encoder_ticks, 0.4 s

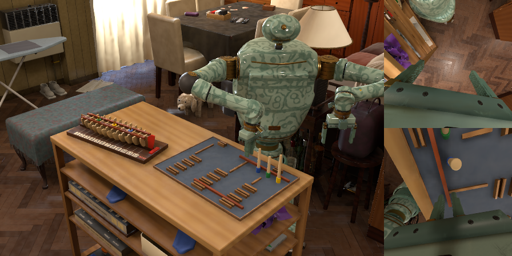R joints 107 38 -110 116 -116 90 4, 422 -157 64, -3 -3 -100, 71 -70 0, 18. L joints 97 60 -93 132 120 -105 105, 372 235 95, 0 0 -100, 0 100 0, 110. Torso joints 306. Base. Camera 1999 -391 1016, -88 -1 -47, 0 100 -1
3263,2482,794,3364,727,3073,2096,18,3154,2733,985,3547,3413,848,3243,110,306,0,0,2048

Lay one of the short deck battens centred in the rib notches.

3251,2455,798,3339,726,3068,2103,18,3154,2733,986,3547,3412,848,3241,110,306,0,0,2048
